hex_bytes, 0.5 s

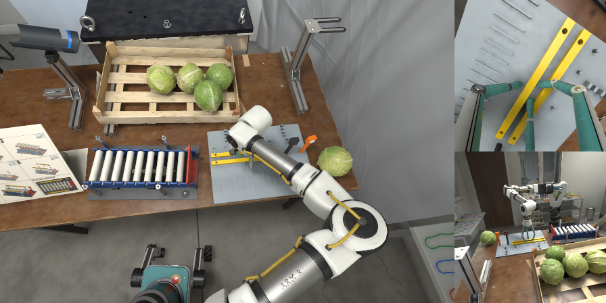R 104 846 354, 0 100 0, -12 0 99, 34, tips 0 -24 199, 20 11 199, -20 11 199. Base. Camera 868, 3 91 41, 100 -3 0

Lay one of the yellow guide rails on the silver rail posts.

800800800800800800EB58008397FD7CF7E47FA8327E57FD800800800
